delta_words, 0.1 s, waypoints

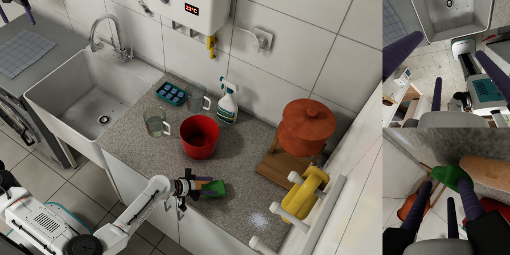R 84 1281 608, 83 50 24, -50 86 -8, 57. L -705 841 1179, 0 100 0, 82 0 -58, 116. Camera 1344, 0 81 59, 100 0 0

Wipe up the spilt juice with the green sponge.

R left 8 down 2 away 4 ccw 1 close 1 L right 0 tipaway 0
